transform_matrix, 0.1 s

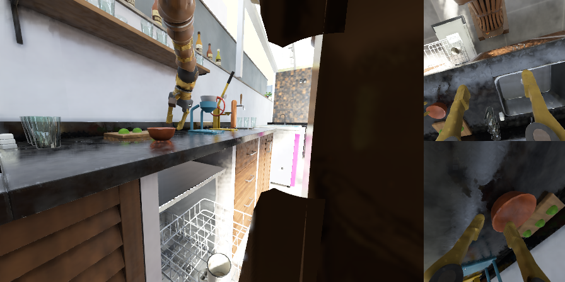R 596 -502 811, 49 -13 -86, 86 23 45, 40. L 428 -41 1005, 0 0 -100, 0 100 0, 100. Camera 137 -78 823, 53 -83 -14, -84 -54 1
right matrix: -0.137 0.862 0.489 0.596 0.965 0.227 -0.130 -0.502 -0.223 0.454 -0.863 0.811; gripper: 0.040
left matrix: -1.000 0.001 -0.002 0.428 0.001 1.000 0.004 -0.041 0.002 0.004 -1.000 1.005; gripper: 0.100

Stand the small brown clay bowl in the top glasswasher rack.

right matrix: -0.136 0.860 0.491 0.609 0.963 0.231 -0.136 -0.499 -0.231 0.455 -0.860 0.786
left matrix: -1.000 0.001 -0.001 0.428 0.001 1.000 0.003 -0.041 0.001 0.003 -1.000 1.005
